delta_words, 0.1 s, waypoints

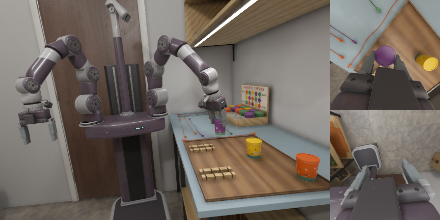R -541 218 676, 0 100 0, -99 0 -17, 94. L 236 235 775, 23 96 14, 53 -1 -85, 54. Base. Camera 347, -2 20 98, 100 8 0

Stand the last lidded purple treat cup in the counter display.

R away 1 tipaway 0 L right 20 up 20 away 40 tipright 1 close 2 B500500500
